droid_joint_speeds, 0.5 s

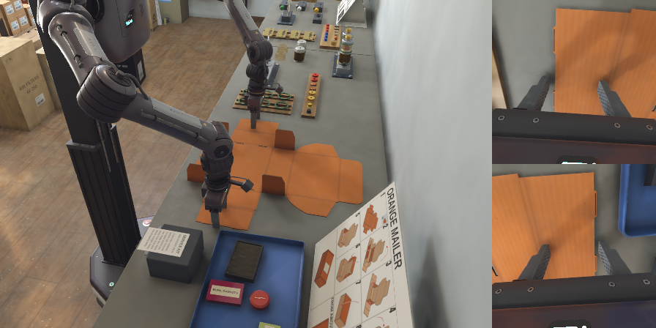R joints 68 45 -110 81 -51 -8 125, 454 -265 17, 0 5 -100, 0 -100 -5, 70. L joints 70 46 -113 83 -49 -7 126, 450 269 17, 0 -5 -100, 0 -100 5, 70. Torso joints 944. Base. Camera 703 -1047 851, -17 77 -62, 97 22 1

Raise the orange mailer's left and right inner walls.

[-0.02, -0.05, 0.01, -0.01, -0.01, -0.02, 0.03, 0.36, -0.02, -0.05, 0.02, -0.02, -0.01, -0.02, 0.05, 0.36, 0.000, 0.000, 0.000, 0.000]
